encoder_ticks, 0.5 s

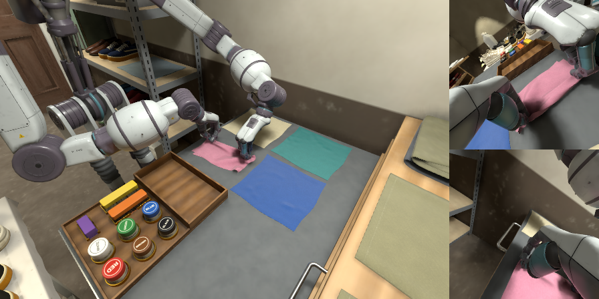R joints 18 11 -56 106 27 -68 -21, 348 212 29, 0 -1 -100, 20 98 -1, 0, tips 23 66 148, 30 81 153, 6 65 152. L joints 39 45 -54 89 89 -66 -80, 537 206 24, 2 0 -100, 20 98 0, 0, tips 19 -52 153, 26 -63 155, 6 -59 153. Torso joints 562. Base. Camera 804 -412 606, -39 66 -64, 87 50 -2
2250,2170,1415,3254,2351,1273,1807,0,23,66,148,30,81,153,6,65,152,2488,2564,1436,3055,3060,1297,1140,0,19,-52,153,26,-63,155,6,-59,153,562,0,0,2048

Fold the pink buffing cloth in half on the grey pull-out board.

2250,2170,1415,3254,2352,1274,1807,0,23,71,145,30,75,151,6,63,151,2494,2574,1442,3080,3061,1287,1160,0,25,-79,142,29,-44,147,7,-52,149,562,0,0,2048
